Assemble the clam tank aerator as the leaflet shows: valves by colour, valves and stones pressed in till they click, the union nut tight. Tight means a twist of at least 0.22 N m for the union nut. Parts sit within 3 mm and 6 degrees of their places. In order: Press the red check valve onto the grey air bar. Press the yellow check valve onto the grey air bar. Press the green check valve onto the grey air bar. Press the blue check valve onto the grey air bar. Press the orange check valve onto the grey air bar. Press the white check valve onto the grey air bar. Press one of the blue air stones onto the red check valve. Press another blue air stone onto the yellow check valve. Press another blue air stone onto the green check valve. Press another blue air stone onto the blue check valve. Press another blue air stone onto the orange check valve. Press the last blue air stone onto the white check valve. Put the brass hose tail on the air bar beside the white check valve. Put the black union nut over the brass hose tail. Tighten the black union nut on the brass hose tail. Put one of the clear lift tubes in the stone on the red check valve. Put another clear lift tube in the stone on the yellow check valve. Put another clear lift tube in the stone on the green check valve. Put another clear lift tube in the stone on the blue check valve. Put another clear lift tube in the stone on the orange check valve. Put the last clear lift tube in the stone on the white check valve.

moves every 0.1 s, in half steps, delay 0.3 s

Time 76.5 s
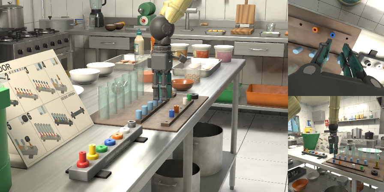C513 R515597665500600499468499405035e589448693

R546498600
R544498599502500501500e558504558
R544500599e559506559
R544504599e555508551
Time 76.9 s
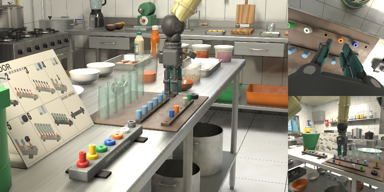C513 R526597687500600499468499405035e601447707

R542512595e546512543
R538518583e535514538
R526524558e512512522
R513524535e487504498
